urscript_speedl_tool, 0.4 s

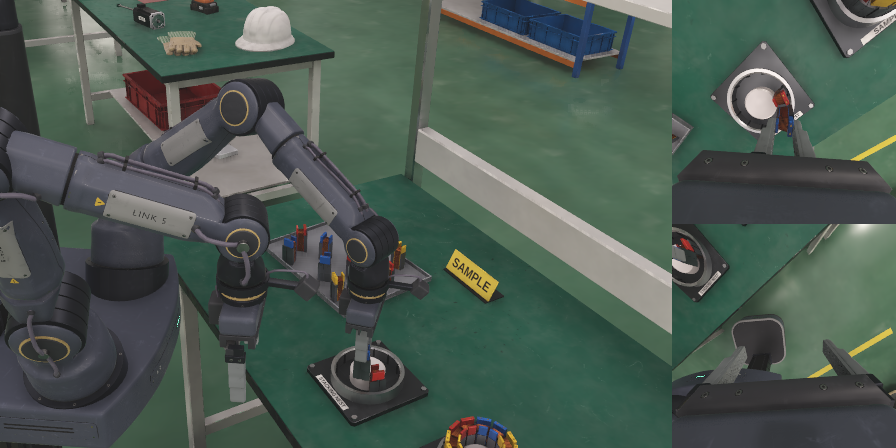R -98 714 809, 0 100 0, -5 0 -100, 110. L 84 861 1021, 0 100 0, -25 0 -97, 23. Base. Camera 980, 2 51 86, 100 -4 0

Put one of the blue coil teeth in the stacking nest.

speedl(in_tool([0.000, 0.000, 0.000, 0.00, 0.00, 0.00]), a=5) # right
rq_move(0) # right
speedl(in_tool([0.003, -0.005, 0.054, 0.00, 0.00, 0.00]), a=5) # left
rq_move(255) # left
set_base([0.000, 0.000, 0.000])
